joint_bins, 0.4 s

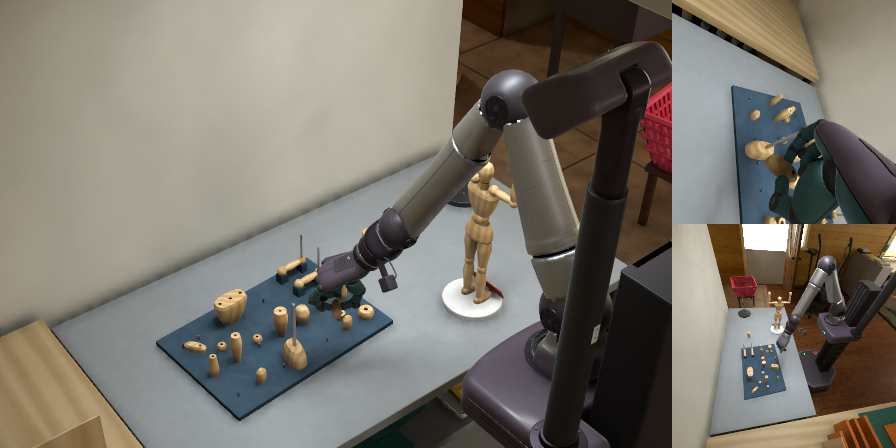R joints 4 34 18 119 -75 -11 28, 488 156 158, 12 -8 -99, 58 82 0, 6, tips 18 32 106, 18 61 108, 7 45 62, -10 43 56, -22 42 51. Torso joints 683. Base. Camera -688 1086 1517, 62 -49 -61, -62 -79 0

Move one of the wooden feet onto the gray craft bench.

127 158 118 131 115 100 74 0 128 128 128 128 128 128 128 128 128 128 128 128 128 128 128 128 128 128 128
